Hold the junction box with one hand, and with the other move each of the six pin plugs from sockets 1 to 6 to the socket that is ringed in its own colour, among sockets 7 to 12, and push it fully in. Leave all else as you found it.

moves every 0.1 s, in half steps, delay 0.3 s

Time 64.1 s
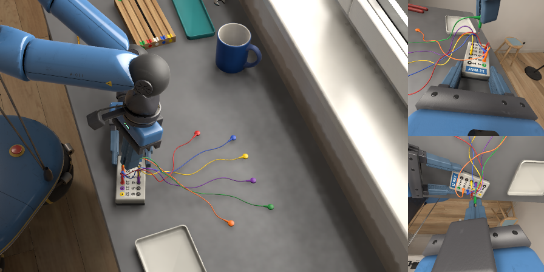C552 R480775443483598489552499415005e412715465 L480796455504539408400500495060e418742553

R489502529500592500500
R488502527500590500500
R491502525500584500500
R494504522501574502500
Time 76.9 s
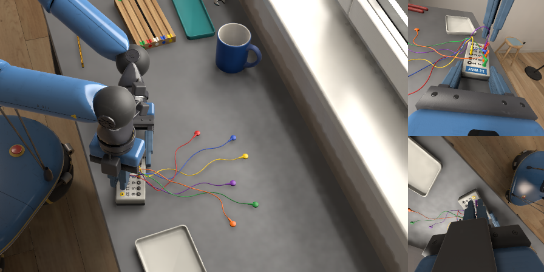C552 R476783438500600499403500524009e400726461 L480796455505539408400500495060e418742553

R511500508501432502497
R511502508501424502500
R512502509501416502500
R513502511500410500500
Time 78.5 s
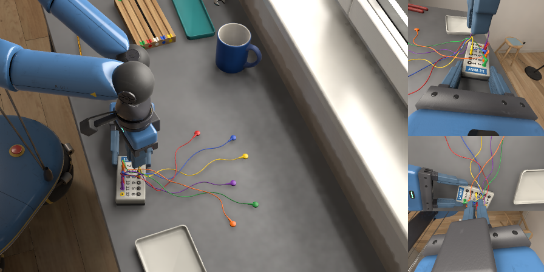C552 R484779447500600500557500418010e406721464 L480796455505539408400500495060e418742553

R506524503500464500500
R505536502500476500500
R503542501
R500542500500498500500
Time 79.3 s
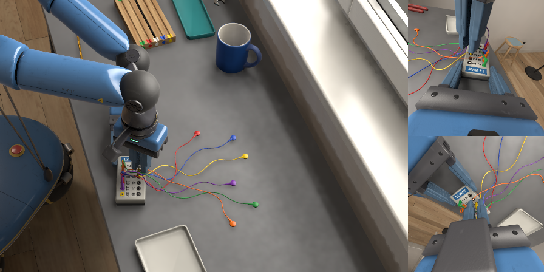C552 R486789449500600500593500462010e408719465 L480796455505539408400500495060e418742553

R502502499
hold
hold
hold
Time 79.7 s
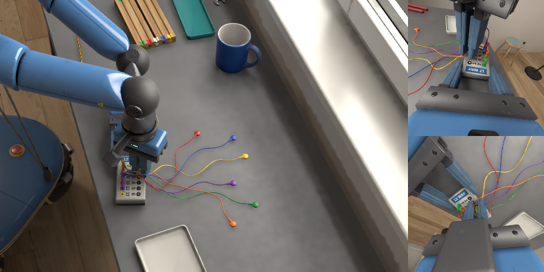C552 R486791449500600500593500462008e409719465 L480796455505539408400500495060e418742553

hold
R502500499
R504496498
R504492498
R504486498
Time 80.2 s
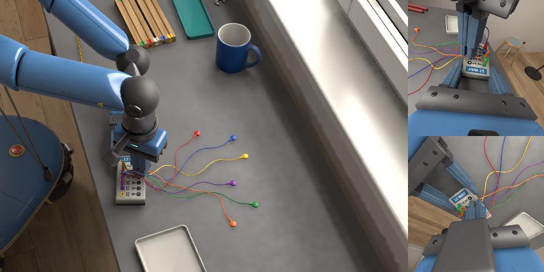C552 R486791449501600500593499462004e408719465 L480796455505539408400500495060e418742553

R504484498
R502486499 L496518502
R502490499
R500496500
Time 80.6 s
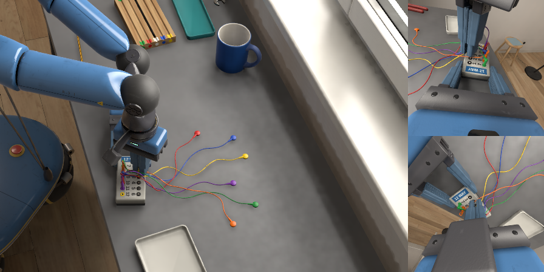C552 R486789449500600500593500462004e408719465 L480796455504539408400500495060e418742553

hold
R502502499
hold
hold
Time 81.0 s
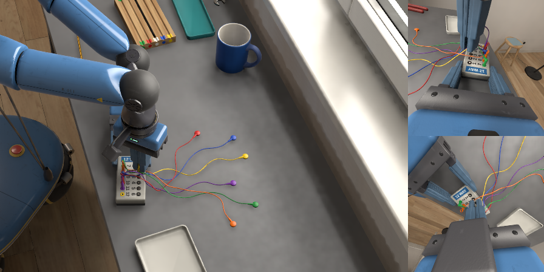C552 R486787449501600500593499462004e408720465 L480796455505539408400500495060e418742553

R502492499
R502480499
R501466497501502502500
R501456497501506502500
R502454495500522500500
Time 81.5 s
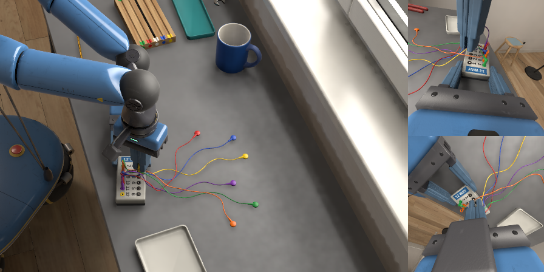C552 R486785449501600500593499462004e408720465 L480796455505539408400500495060e418742553

R500460491500540500500
R499472485501554502500
R498486480501568502500
R497496479500580500500
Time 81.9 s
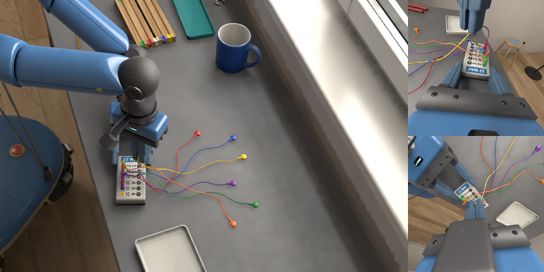C552 R486777449501600500589499455004e408720465 L480796455505539408400500495060e418742553

R495500478500586500500
R493502474500592500500
R492502473500596500500
R489502472500598500500
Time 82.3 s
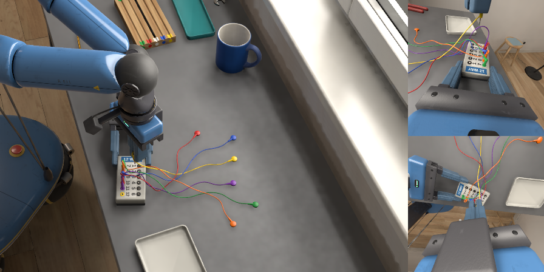C552 R485772445500600500556500417004e407720463 L480796455505539408400500495060e418742553

R488502474500596500500
R489500476500590500500
R488502477501582502500
R488508482501570502500
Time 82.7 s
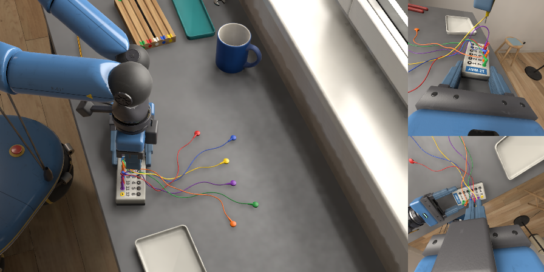C552 R483772440500600500486500401004e406721461 L480796455505539408400500495060e418742553

R490514485498558501500
R494528489498542501500
R496542493500528500500
R500550496
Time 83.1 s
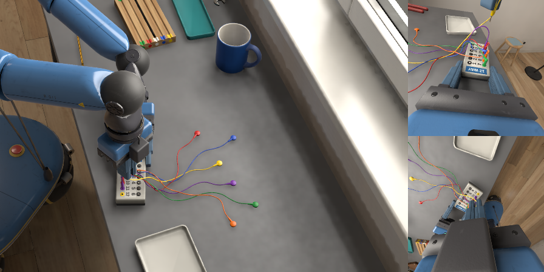C552 R479773435500600500427500432004e404722458 L480796455505539408400500495060e418742553

R501552497
R502540499500500500500
R502528499
R504514498
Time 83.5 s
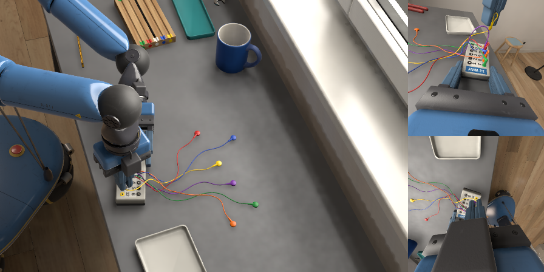C552 R478781433499600499416499446004e403723458 L480796455505539408400500495060e418742553

hold
hold
hold
R501502502
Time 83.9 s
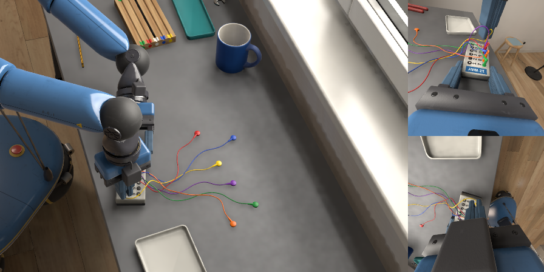C552 R478787433499600499416499446004e403723458 L480796455505539408400500495060e418742553

hold
R501504502
hold
R502506499
R502510499
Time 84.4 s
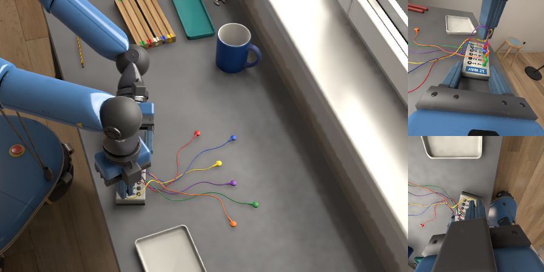C552 R478787434499600499416499446004e403723458 L480796455505539408400500495060e418742553

R502512499
R500514500
R500516500
R500516500
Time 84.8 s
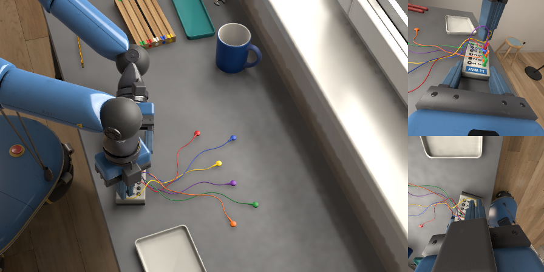C552 R478789434499600499416499446004e403723458 L480796455505539408400500495060e418742553

R500520500
R500522500
hold
L498520501
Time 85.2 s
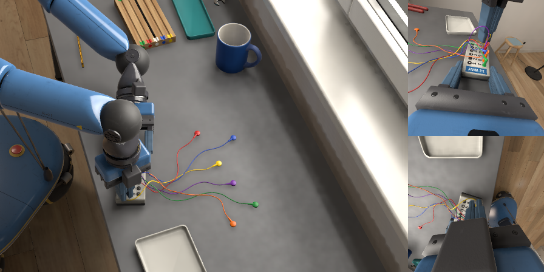C552 R478790434500600499416499446004e403723458 L480796455505539408400500495060e418742553

hold
hold
hold
hold
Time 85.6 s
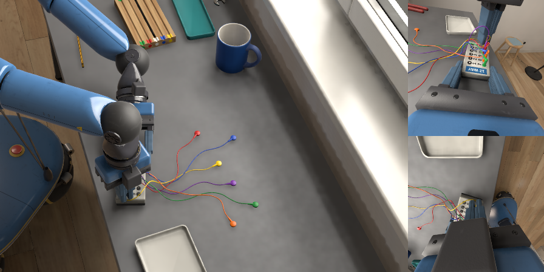C552 R478791434500600499416499446004e404722458 L480796455505539408400500495060e418742553

R500508500
R500504500500500500510
R500504500501500502505
hold
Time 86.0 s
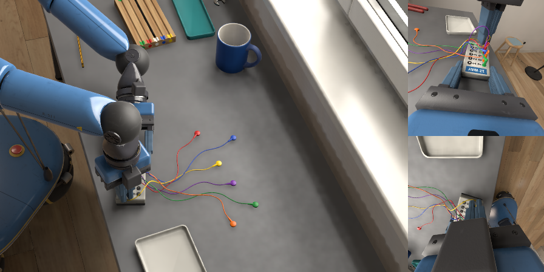C552 R478791434500600499416499446004e403722458 L480796455505539408400500495060e418742553

L498518501
hold
hold
R502500499
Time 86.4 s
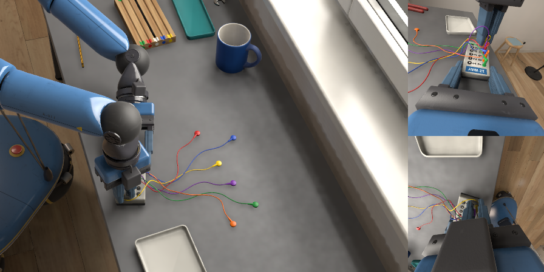C552 R478791434499600500416499446009e403723458 L480796455505539408400500495060e418742553

R502494499
R502486499
R504474498
R502464499
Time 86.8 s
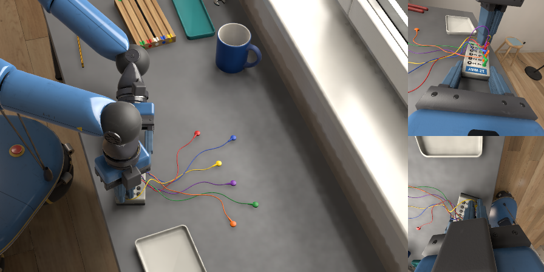C552 R478791434499600500416499446009e403723458 L480796455505539408400500495060e418742553

R499458498
R495456496
R484458488
R473466483500500500540
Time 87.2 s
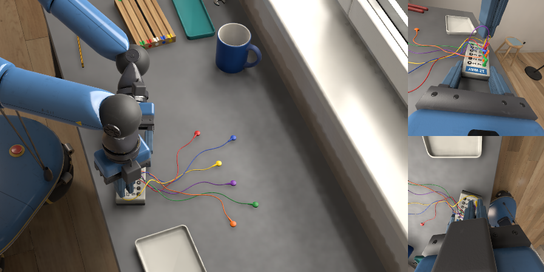C552 R478784434499600499416499446009e402724459 L480796455505539408400500495060e418742553

R463478479500500500540
R455488477501500502540
R451496472501500502540
R451502472500500500540
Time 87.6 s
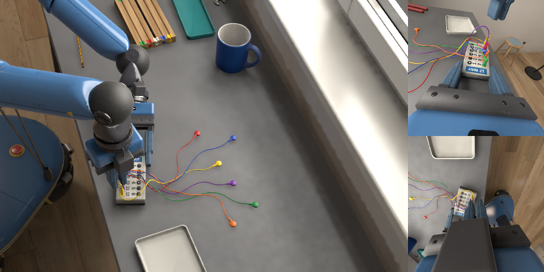C552 R474775432500600499416500446009e400726458 L480796455505539408400500495060e418742553

R454502475500502500540
R461502478501500502540
R471502484501500502540
R483502489501500502540
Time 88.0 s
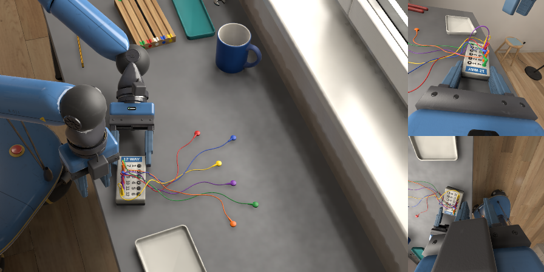C552 R462774426500600499416500446049e390733457 L480796455505539408400500495060e418742553

R494504494498500501527
hold
hold
R502500499501500502500
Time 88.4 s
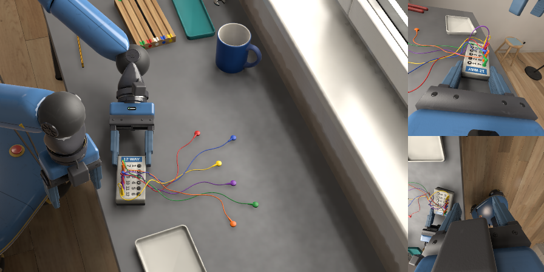C552 R456773423500600500416500446089e387735456 L480796455505539408400500495060e418742553

hold
hold
hold
L500500500500500500500
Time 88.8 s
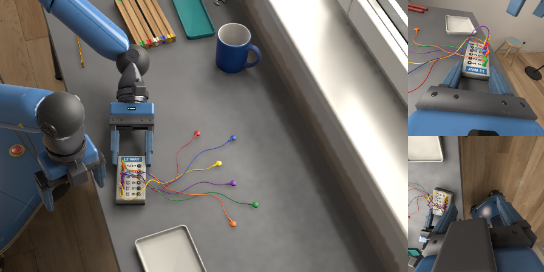C552 R456773423499600499416499446094e387735456 L480796455505539408400500495060e418742553

L498498501500500500517
L497498499
hold
L498498501
hold
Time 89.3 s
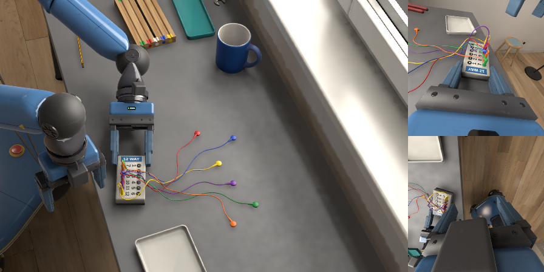C552 R456774423499600500416499446094e387735456 L480796455505539408400500495060e417743553

hold
hold
L499496507
L499492514
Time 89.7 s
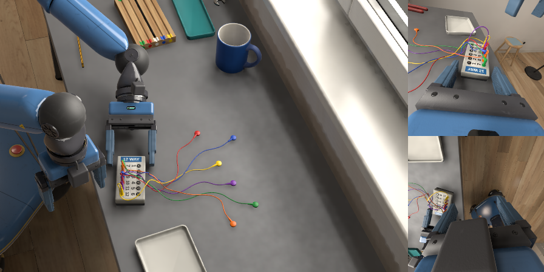C552 R456774423499600499416499446094e387735456 L480795455505539408400500495077e417743553

L498484526
L497474536500500500517
L498464542
L497456545
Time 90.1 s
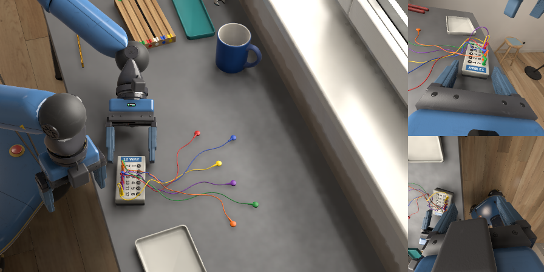C552 R456774423499600500416499446094e387735456 L480793459505539408400500495077e415744556

L498452542
L498452538
L499462528
L498474517
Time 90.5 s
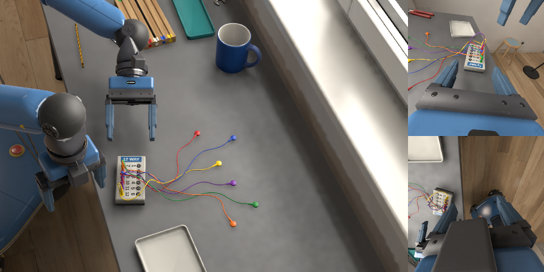C552 R456774423499600500416499446094e387735456 L479786467505539408400500495085e410747561

L499486507
L501496502
hold
hold
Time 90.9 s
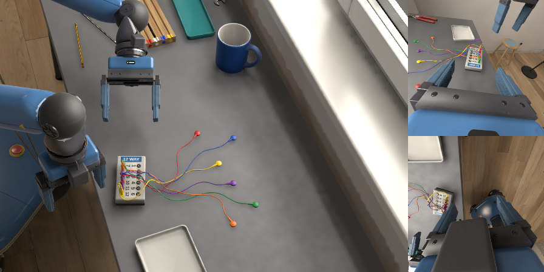C552 R456774423499600500416499446094e387735456 L479778473505539408400500495094e406748565

hold
hold
hold
R500500500
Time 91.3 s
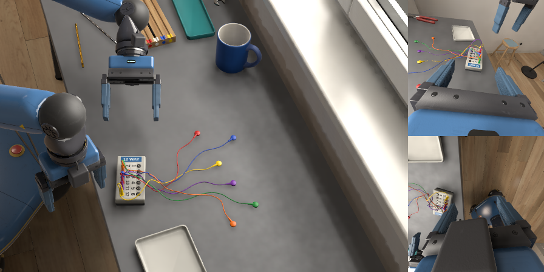C552 R456774423499600499416499446094e387735456 L479778473505539408400500495094e406748565

hold
hold
hold
hold
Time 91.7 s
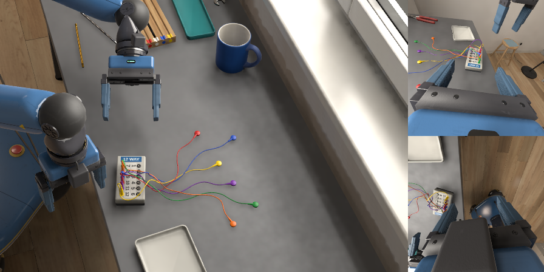C552 R456774423499600499416499446094e387735456 L479778473505539408400500495094e406748565

done
